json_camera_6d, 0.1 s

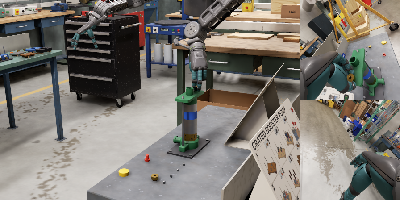R -351 -289 2197, 2 95 30, -97 9 -22, 96, tips 15 -12 123, 21 106 124, 4 106 125, -13 107 122. L 179 -53 1582, 3 96 29, -5 -29 96, 20, tips 15 -28 124, 25 -62 125, 6 -64 126, -10 -43 55. Base. Camera 663, -2 -95 -30
{"right": {"position": [-0.351, -0.289, 2.197], "rotation": [0.232, 0.285, -0.930, -0.972, 0.091, -0.215], "gripper": 0.096, "thumb": [0.015, -0.012, 0.123], "index": [0.021, 0.106, 0.124], "middle": [0.004, 0.106, 0.125], "ring": [-0.013, 0.107, 0.122]}, "left": {"position": [0.179, -0.053, 1.582], "rotation": [-0.998, 0.039, -0.042, -0.051, -0.288, 0.956], "gripper": 0.020, "thumb": [0.015, -0.028, 0.124], "index": [0.025, -0.062, 0.125], "middle": [0.006, -0.064, 0.126], "ring": [-0.010, -0.043, 0.055]}, "base": [0.000, 0.000, 0.000]}

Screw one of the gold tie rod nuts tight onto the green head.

{"right": {"position": [-0.351, -0.289, 2.198], "rotation": [0.232, 0.285, -0.930, -0.972, 0.091, -0.215], "gripper": 0.096, "thumb": [0.015, -0.012, 0.123], "index": [0.021, 0.106, 0.124], "middle": [0.004, 0.106, 0.125], "ring": [-0.013, 0.107, 0.122]}, "left": {"position": [0.180, -0.053, 1.585], "rotation": [-0.866, 0.170, -0.470, -0.499, -0.247, 0.831], "gripper": 0.028, "thumb": [0.015, -0.023, 0.124], "index": [0.024, -0.067, 0.125], "middle": [0.006, -0.069, 0.126], "ring": [-0.010, -0.043, 0.055]}, "base": [0.000, 0.000, 0.000]}
